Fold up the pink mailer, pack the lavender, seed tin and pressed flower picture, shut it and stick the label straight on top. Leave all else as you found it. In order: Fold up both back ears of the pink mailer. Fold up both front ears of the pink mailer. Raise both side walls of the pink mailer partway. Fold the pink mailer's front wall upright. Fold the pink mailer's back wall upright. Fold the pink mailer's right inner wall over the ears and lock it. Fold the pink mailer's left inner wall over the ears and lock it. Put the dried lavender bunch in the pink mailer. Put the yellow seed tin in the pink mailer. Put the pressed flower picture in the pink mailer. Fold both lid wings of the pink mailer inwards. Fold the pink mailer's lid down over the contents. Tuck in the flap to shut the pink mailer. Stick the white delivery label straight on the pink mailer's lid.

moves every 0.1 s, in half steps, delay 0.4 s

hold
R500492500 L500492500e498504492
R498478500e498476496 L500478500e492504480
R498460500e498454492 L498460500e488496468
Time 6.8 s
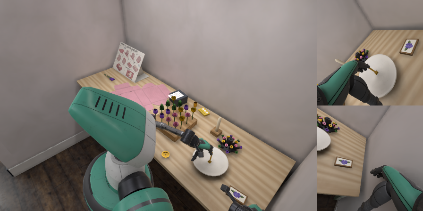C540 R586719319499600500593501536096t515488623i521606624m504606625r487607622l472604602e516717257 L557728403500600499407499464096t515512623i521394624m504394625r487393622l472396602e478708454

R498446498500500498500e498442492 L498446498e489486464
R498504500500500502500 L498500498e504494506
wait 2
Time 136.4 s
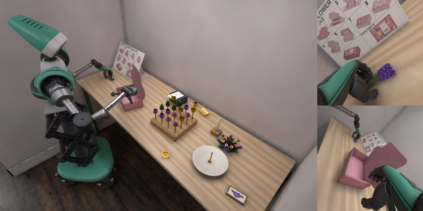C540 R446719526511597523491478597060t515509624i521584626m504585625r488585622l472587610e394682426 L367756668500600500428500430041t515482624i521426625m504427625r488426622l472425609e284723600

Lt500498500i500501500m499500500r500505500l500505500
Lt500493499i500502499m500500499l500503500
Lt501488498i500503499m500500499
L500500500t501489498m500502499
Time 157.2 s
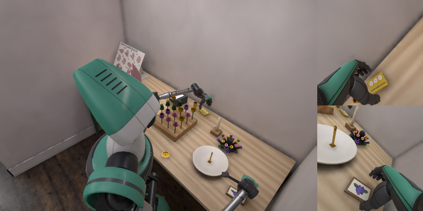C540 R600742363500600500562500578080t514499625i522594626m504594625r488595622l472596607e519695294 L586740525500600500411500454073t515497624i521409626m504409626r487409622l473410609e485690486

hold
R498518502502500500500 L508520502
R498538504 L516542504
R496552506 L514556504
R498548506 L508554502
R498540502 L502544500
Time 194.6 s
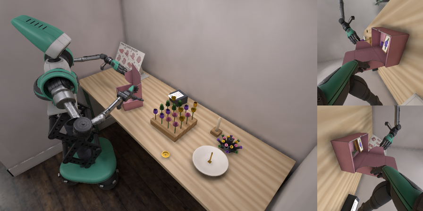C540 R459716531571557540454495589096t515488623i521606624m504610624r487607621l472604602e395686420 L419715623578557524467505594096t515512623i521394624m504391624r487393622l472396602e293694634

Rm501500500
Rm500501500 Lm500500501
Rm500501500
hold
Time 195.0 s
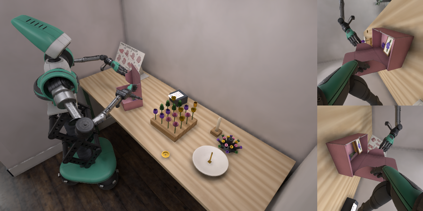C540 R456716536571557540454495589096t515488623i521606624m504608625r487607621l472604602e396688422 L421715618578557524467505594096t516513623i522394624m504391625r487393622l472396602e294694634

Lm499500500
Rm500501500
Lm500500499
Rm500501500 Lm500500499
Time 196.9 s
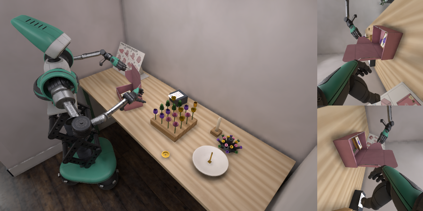C540 R467715522562569538459487590058t515511624i521581625m504587625r487585621l473590609e395682418 L415715638572566522462512592065t516496625i521417625m504415625r487414622l472406607e292690636

R504494514499512536500t500499500 L512494494472488524500t500500499
R504494514501512536500 L512494494474488524500t500497499
R504494512501512536500 L514494494474488524500t500488500
R504496512499512536500 L514494494472488524500t500495500i500503500m500501500
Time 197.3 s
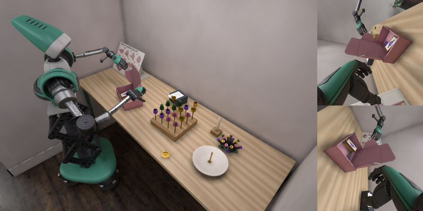C540 R467715524545582534471477593050t515516624i521578625m504583625r487581621l473584609e400683423 L416714638557581512452522585064t515497625i521420625m504417625r488420622l472418609e298688639

R504496512499510536500 L512494494472488522500t500498500i501500500m500500501
R506496512501510536500 L512496494472488522500t500499500i501500500m500500501
R506494512502512534500 L512496494472488524500t500492500i500502500m500501500
R504496512502512534500 L512496494472488524500t500497500i500499500m500500499
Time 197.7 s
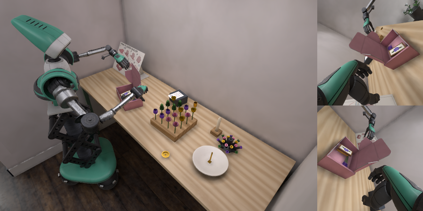C540 R467714526526591532486471595049t515515624i521579625m504580625r487580621l473581609e404684428 L418714636542591500441528576057t515492624i521421625m504421625r488420622l472418609e306688640

R504496512499512536500 L512496496474488524500t500498500
R504498512499512536500 L512498496474488524500i500498500m500499500
R506496514501512536500 L514496496472488522500e532496498
R506496512502512534500 L512498494472488522500
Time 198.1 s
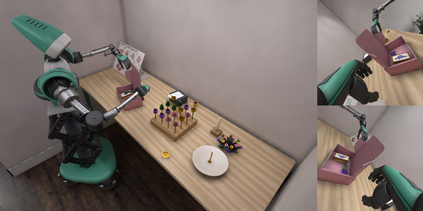C540 R468714529504595531501469595049t515515624i521579625m504580625r487580621l473581609e408685434 L420713634527595484430531564052t515488624i522422625m504421626r488420622l472418609e313689640

R504496512501510536500 L512498494472488524500
R504498512499510536500 L512498494472488524500
R504500512499512536500 L512498496472488524500
R504498512500512534500 L512498494474488524500
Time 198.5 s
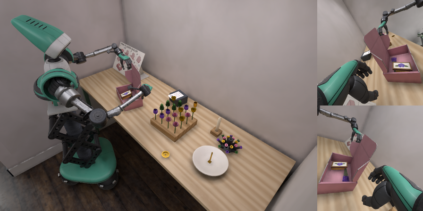C540 R468713532483593532517471594049t515515624i521579625m504580625r487580621l473581609e411686439 L423712632513594467420529552050t515486624i521421625m504421625r488420622l472418609e321689639

R504498512502512534500 L512498494474488524500
R504498512501512536500e510496520 L510500494474488522500
R502500512501512536500 L510500492472488522500
R502498514500512534500 L512500492472488524500
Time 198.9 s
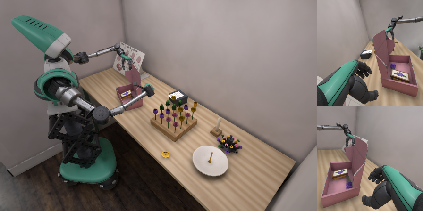C540 R468712534462586534531477592049t515515624i521579625m504580625r487580621l473581609e414686445 L424712631501586449411524540050t515486624i521421625m504421625r488420622l472418609e327688638

R500500518500510534500 L514500488472488524500
R500500522501510536500 L516500484472488524500
R494500528502510534500 L518500476474488522500
R481500552500510526500 L527502452482490516500
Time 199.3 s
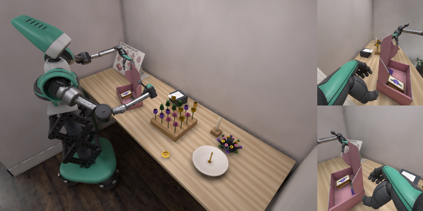C540 R468712537445574539543485589049t515515624i521579625m504580625r487580621l473581609e416686450 L426711629492574434405515528050t515486624i521421625m504421625r488420622l472418609e332689636

R471500570500506516500 L533502432488494510500
R475500554 L525500446
L510498478
R498500502
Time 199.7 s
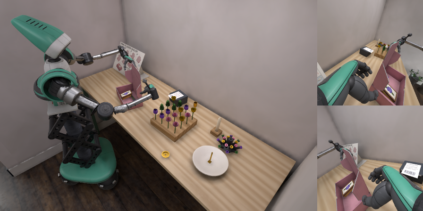C540 R467711542431558544552497585049t515515624i521579625m504580625r487580621l473581609e417687455 L430711625487558420402503519050t515486624i521421625m504421625r488420622l472418609e337689634

L498498500500500500500
R498500502 L500500498
R488500514 L502500484e496498502
R478500528 L506500468
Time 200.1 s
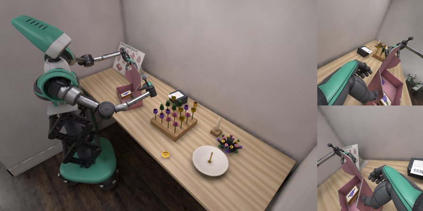C540 R463711552429553546554501584050t515514624i521579625m504580625r487580621l473581609e417689459 L434711615486553416401500516051t515486624i521421625m504421625r488420622l472418609e339692632

R469500536 L507498458
R468500532 L501500458500500498500
R466504516506500488500 L486504468506500486500
R462506495512500472500e477518448 L472506478512500472500t501498500
R458510485517502464500e471520436 L464508481516500466500
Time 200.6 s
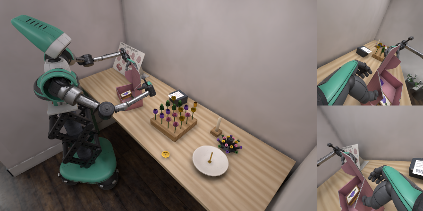C540 R461711554429553546554500584051t515514624i521579625m504580625r487580621l473581609e417689459 L435711612486553416401500516051t515486624i521421625m504421625r488420622l472418609e338692632

R458512483517500464500t500502501 L460510481517500464500
R462514483517500464500 L462514481517502464500
R466518486517500464500 L466520484517502464500
R468526488517500464500t501502500 L468526484517500464500
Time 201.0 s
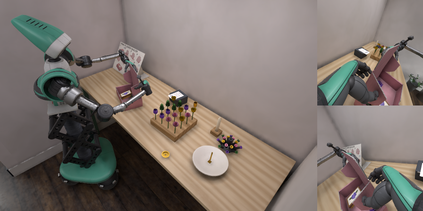C540 R454712558434557548554492584051t515513624i521579625m504580625r487580621l473581609e414692455 L433712606491557419402508516052t515487624i521421625m504421625r488420622l472418609e332696632

R470530488517500464500 L470530484515500464500
R472534490517500464500 L472534486515502464500i500502500
R476536492517498464500 L476536488517502464500
R480538492517498464500 L480540490517502464500
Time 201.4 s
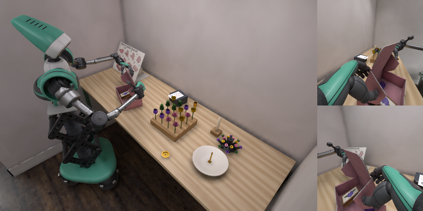C540 R447715555450567555549469581051t515514625i521579625m504580625r487580621l473581609e407696444 L426714603507567426407531519051t515486624i521420625m504421625r488420622l472418609e319700632

R484536494516500466500 L484538492514500466500i499503500e468528470
R490524498510500478500i500499501 L490526494508500478500
R496510500504500492500t500502499 Li499504500
R502502502t499502499 Li500504500
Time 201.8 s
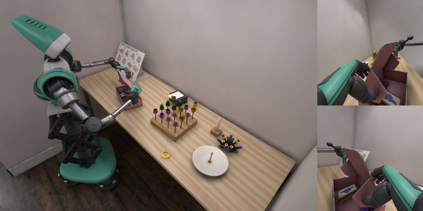C540 R442721552468571563538449577051t516514625i521580625m504580625r487580621l473581609e398702438 L421720600525570434417551523051t515486624i521419625m504421625r488420622l472418609e308705628

hold
R500500502498498502500 L500502502502502502500i500504500
R498496496486496502500i500498499 L496498502510506514500
R496494492472492504500 L492496504516508526500i500505500
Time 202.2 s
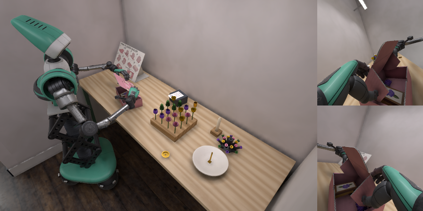C540 R440726551479570568529438573051t516514625i521580626m504580625r487580621l473581609e392707437 L419725599537570438427563527051t515486624i520419625m504421625r488420622l472418609e303709624

R494494488462490503500 L488496504522510530500
R490498490460490503500t501503500 L486500502524510530500
R488508490460490499500t501501500 L484508498526510530500
R486516492462490497500t501499501e534466508 L484516496528510528500
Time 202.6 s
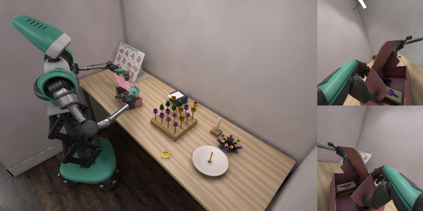C540 R440726551477572566529441575051t514514624i521580626m504580625r487580621l473581609e394706437 L419725599533572439425559530051t515485624i521419625m504421625r488420622l472418609e304708625

R482530492462490495500 L482530494530510526500
R482538492464492495500 L480540492528508524500
R486530494476494498500 L486530494518506516500
R494512498i500501500m500499500 Li500501500
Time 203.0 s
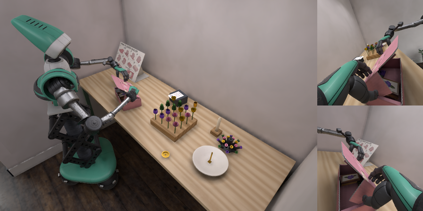C540 R438726548472586542524463590049t515516624i521580625m504580625r487580621l473581609e402696436 L415726600513586451418537543050t515485624i521421626m504421625r488420622l472418609e308699633

L498502498i500497500m500503500
Rm500498500
R498494500500502500500t500497500i500503501m500501500r500502500l500503500 Lt500501500i500497500m500504500
R490470506496508500500t500491500i500509501m500508500r500508500l500509500
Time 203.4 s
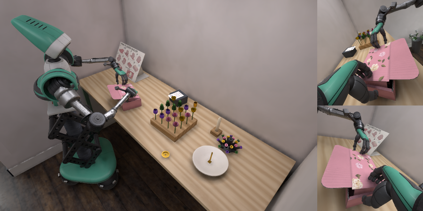C540 R435733546472594520518485597050t515515625i521578625m504581625r487580621l473581609e407693438 L411732599496594466416515553049t515485624i521424625m504418625r488420622l472418609e311695636

R484446514494518500500t500486500i500513500m500514500r500513500l500510499
R476450520490526498500t500483500i500516500m500517500r500517500l500511497 Lm501504500
R470472524488532498500t500482499i500514500m500517500r500518500l499513494 Lm501504499
R466488528486536500500t500486498i500510499m500513500r500511500
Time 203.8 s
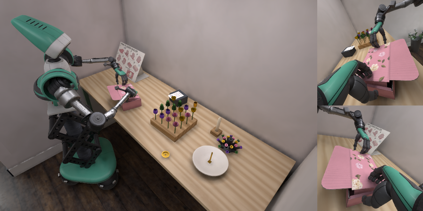C540 R435733546472594519518485597051t515514625i521580625m504580625r487580621l473582609e407693439 L411732599495594467416515553050t515485624i521421625m504419625r488420622l472418609e311695636

R466490530488538500500t500492498i500508498r500507500 Lm500504499
R468490528488538498500r500503500l500505497
R468492528486536498500i500503499
R470492526486536500500 Lm500503500
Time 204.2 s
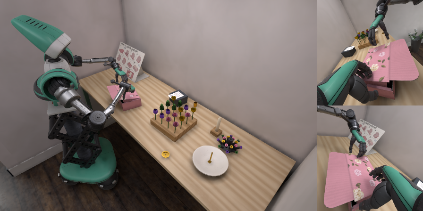C540 R431725549476596517533491594088t515496625i521598626m504598626r487599622l473594607e408690438 L411732599496594467416515553051t515486624i521421625m504420625r488420622l472418609e311695636

R470494526486536500500
R472500524484536500500l499502499 Lm500502501
R476504524484536500500
R478508522482534500500
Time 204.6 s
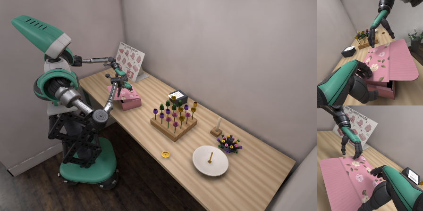C540 R424723555481597514557499582096t515488623i521606624m504606626r487606622l473602603e410692444 L411732599495594467417515553050t515486624i521421625m504421625r488420622l472418609e311695636

R480512520482534502500 Lm499501500
R482514518480534502500
R484518516482532502500
R488528510490520498500e497504536
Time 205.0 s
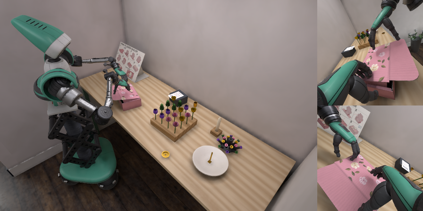C540 R419722560484598508576507565096t515488623i521606624m504606626r487606622l472603603e413695456 L411732599496594467417515553050t515486624i521421625m504422625r488420622l472418609e311695636

R494538504 L504498502502500500500
R500528500500500496500 L524476504506506498500m499500500
R500514498502498496500 L548454505512512494500
R500506498502500496500 L562456503518520492500m500499500
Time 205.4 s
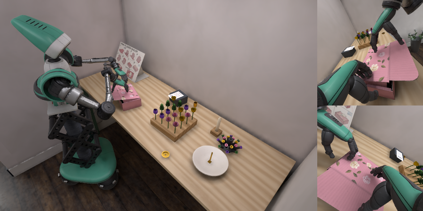C540 R415725563483599500589515544096t515488623i521606624m504606626r487606622l472604602e413698470 L411732599496594467417515553050t515486624i521421625m504422625r488420622l472418609e311695636

R500504498502500498500 L564478499522526490500m501499500
R500504500502500498500m500502499 L564492499524528488500
R500504500502498498500 L564494497524528488500
R498502500502500496500 L562494495524528488500
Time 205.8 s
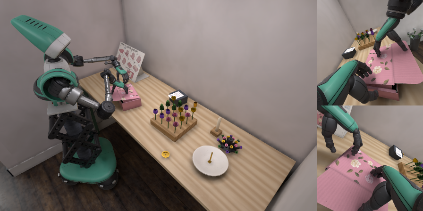C540 R414730564486599499590513541096t515487623i521606624m504605626r487606622l472604602e412699471 L414729600496595469418514556050t515486624i521421625m503422625r488420622l472418609e317695635

R500502498502500496500 L562496489522530488500
R498502500502500496500t500502501m500499501 L564504473520532488500
R498502500502500496500 L567512455516534490500
R500502500502500496500 L567522441514534490500
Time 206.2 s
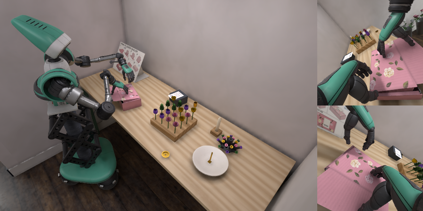C540 R414731564489599501591510541096t515487623i521606624m504607625r487606622l472604602e412699470 L429725600499599487432509573050t515486624i521421625m504421625r488420622l472418609e333695632

R500502498502500496500 L563534437512532490500
R500502498502500496500t500502501 L539564453508524492500
R500502500502500496500 L514584472504512496500
L498566490502504498500
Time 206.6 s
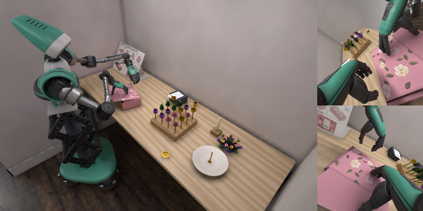C540 R414731564491600502591507541096t515487623i521606624m504607625r487606622l472604602e412699469 L442726595505600500451503587050t515486624i521421625m504421625r488420622l472418609e349692625

R498500502500500498500
Rt500503501
hold
hold
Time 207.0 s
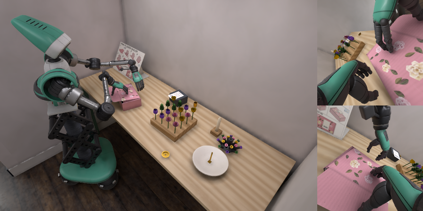C540 R414731563494600503591505541096t515487623i521606624m504606626r487606622l472604602e412700469 L451738585510599505467499594050t515486624i521421625m504421625r488420622l472418609e358693616

Ri501509496m500510498r499509497l498505497
Ri502512495m500518495r498517493l496505496
Ri503509495m500518494r497517492l495505497
Ri503509495m500518492r497517491l496505497
Ri502508495m500517491r498516489l497505496
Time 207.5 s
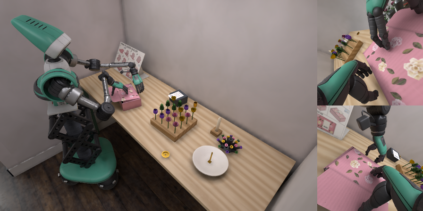C540 R414731564494600503591504541096t515488623i521606624m504606626r487606622l472604602e412700469 L451741585511599505467499595050t515486624i521421625m504421625r488420622l472418609e358695615

Ri501512492m500515490r498515488l498505496
Ri501511492m500512492r499514487l498505496
Ri501511492m500508495l498505496
Ri501511490l498505496
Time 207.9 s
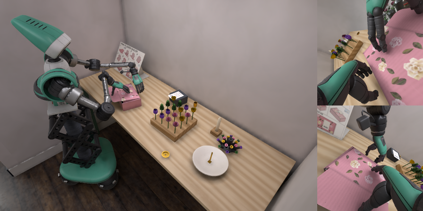C540 R414731564494600503591504541096t515488623i524617619m504626619r484626613l467609599e412700469 L451741585511599505467499595050t515486624i521421625m504421625r488420622l472418609e358695615

Ri501509491m500504497l498504495
Rm501505497l498504495
Ri501506494m501505497l499504495
R500502500i501506494m500504497l499504495 L498500500
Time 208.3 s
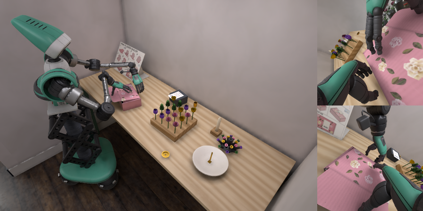C540 R414731564494600503591504541096t515488623i525632609m504644609r483644599l465614595e412700469 L451741585511599505467499594050t515486624i521421625m504421625r488420622l472418609e358695615

R502510498502498496500i501505494m500503497l499504495 L490504496
R502522496504498492500i500504494l498504495 L484506492500498500500
R500534496506498486500i500501498l498504495 L486504494
R498540498508500482500l498504495
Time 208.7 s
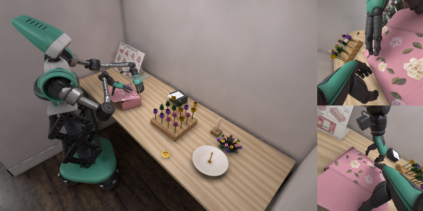C540 R414731564494600503591504541096t515488623i526638603m505650605r483645597l464617593e412700469 L451741585511599505467499594050t515486624i521421625m504421625r488420622l472418609e358695615

R498542500510500476500l499504495 Li501500500
R498542498512500472500l499504495
R488544492512500472500e484514480
R480542488512500474500l498504495
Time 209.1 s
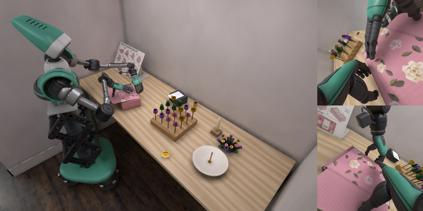C540 R415735563499600505591499542096t515488623i527644596m504653602r483645597l463619590e410701466 L449742584511599505466499594050t515486624i520421625m504421625r488420622l472418609e356696616

R478544488512500476500l498504495
R484544490510500476500
R490532494506500484500m499498502
R500510500m499497503
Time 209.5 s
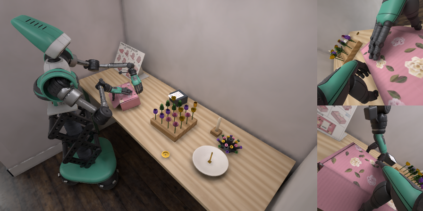C540 R414742563516598513589480541096t515484622i527643597m505654601r483645597l463621588e408704463 L448742584511599505466499594050t515486624i521421625m504421625r488420622l472418609e355696616

R510490506m499496505r499498502
R522474510m500495506r499497503
R526462512502500498500r500499501l500499501
R528456510502502496500m501498503e518484508
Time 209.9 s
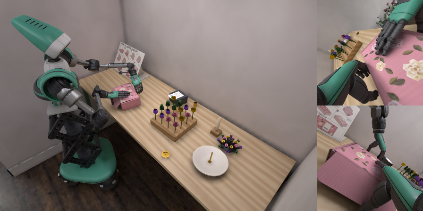C540 R411749561530594519585465540096t515486622i527643597m504655600r483646596l461625583e404707460 L448742584511599505466499594050t515486624i521421625m504421625r488420622l472418609e356696616

R524456510m501502498e518484508
R524454510502500498500m500503497r500501499l501499501e518484508 Li502499500
R524456510502500498500m500504495e514484506
R522458510502500496500m500505494 Li503499500
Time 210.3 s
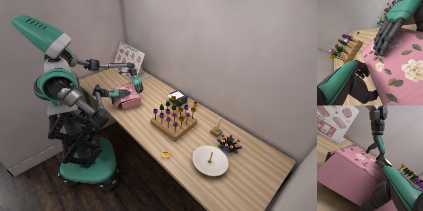C540 R413746563530593520585464540096t515482621i527643597m504650606r482644599l461625583e405706461 L449742584511599505466499594050t515486624i520421625m504421625r488420622l472418609e356696616

R514470506
Li502500500
R504496500
hold
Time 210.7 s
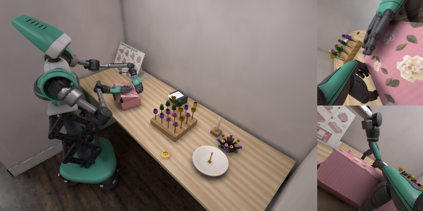C540 R417738564531593521584463539096t515483621i527643597m504651605r482645598l462624585e408703462 L449742584511599505466499594050t515486624i520421625m504421625r488420622l472418609e356696616

Ri499494507m500496505r501494507l502497504
Ri498495506m500488512r503486513l504496505
Ri497495506m499486515r504486513l505497504
Ri497486512m499485514r502485512l502496505 Li501501500
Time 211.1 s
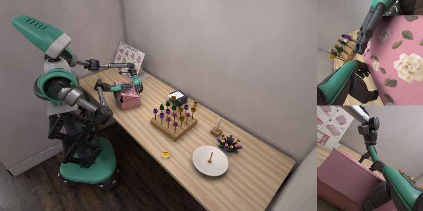C540 R419734565533592521584462539096t515485622i527643597m504656600r482645597l462623585e409702463 L448742584511599505466499594051t515486624i522420625m504421625r488420622l472418609e356696616

Ri498485512m499483512r501484510l501496505
Ri499485511m500483512r501483509l500494505 Li500501500
Ri499484509m500487508r501484507l502492507
Ri499483508m500489505r501487505l502490507
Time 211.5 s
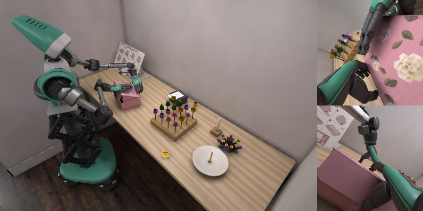C540 R419734565533592521584462539096t515485622i525638603m504645611r485633609l466620589e409702463 L448742584511599505466499594051t515486624i522420625m504421625r488420622l472418609e356696616

Ri499483507m500497501r501489503l503490507
Ri499482505m500497500r500488503l502492505 Li501499500
Ri499484504m500495501r500490502l502494503
Ri499482503r500489502l502492504
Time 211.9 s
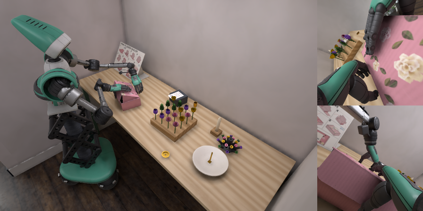C540 R419734565533592521584462539096t516486622i523620617m503627625r486614620l467612597e409702463 L448742584511599505466499594050t515486624i521421625m504421625r488420622l472418609e356696616

Ri499482503m500493502r500489501l502493504
R498502500500502500500i499482502m500493501r501490501
R498494500500504496500i499482502r501491501l501496502 L500500498500502500500i499500500
R500484502502506494500i499482502m500495500r501491500
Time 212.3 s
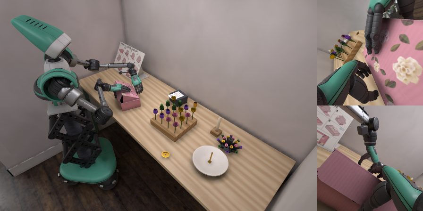C540 R419733566533592521583461539096t516484622i522604623m504619627r487605623l470601604e409702463 L448742584511599505466499594050t515486624i521421625m504421625r488420622l472418609e356696616

R508480506504506494500 L498498496500502500500
R516482508502502496500i500495500m500494500 L498498496500504500500
R522488510i500496499m500494499
R526494510498500502500i500499499m500494499 L500500498500502500500
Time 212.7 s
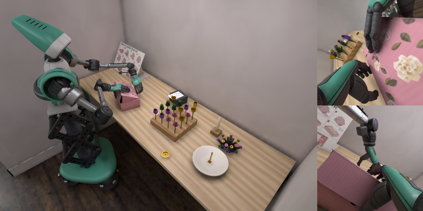C540 R419733566536591522583459537096t515483621i521597624m504610629r487598623l472593608e409702463 L448742584511599505467499594050t515486624i522421625m504421625r488420622l472418609e356696616

R522500510496502510500m500494499 L500500498500502500500
R516504506494502516500i501502500m500494499 Li501500500
R510506504494500518500i500503501m500494499e508492508
R508506504492500518500i500503501m500494499e508490508 L498500498
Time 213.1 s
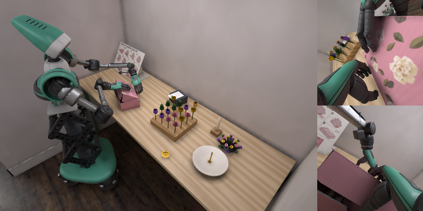C540 R422729567539589522582455535096t514485622i521589625m504604629r488591623l472593608e409702465 L448742583511599505469499595050t515486624i521421625m504421625r488420622l472418609e356696616

R508508504492500520500i500502501m500495498e506492508
R506508502492500520500i500499501m500496498
R504512502492500520500i500496501m500495498r500498499 Li502499500
R504514502492500520500i499493500m501492498 Li502498500
